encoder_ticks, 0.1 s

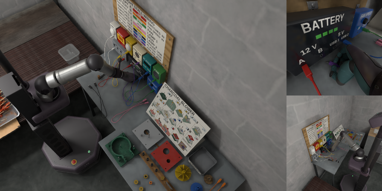R joints 23 71 23 94 33 -42 9, 670 -81 -3, 50 24 -83, 49 -87 5, 0, tips 17 35 106, 19 56 108, 7 44 64, -10 41 57, -21 41 52. Torso joints 754. Base. Camera 27 -1000 1634, 32 39 -87, 79 -61 1
2314,2850,2313,3112,2421,1567,2149,0,17,35,106,19,56,108,7,44,64,-10,41,57,-21,41,52,754,0,0,2048

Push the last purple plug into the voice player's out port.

2349,2807,2318,3196,2384,1543,2181,0,18,40,104,20,51,105,7,45,62,-11,42,56,-21,41,52,754,0,0,2048
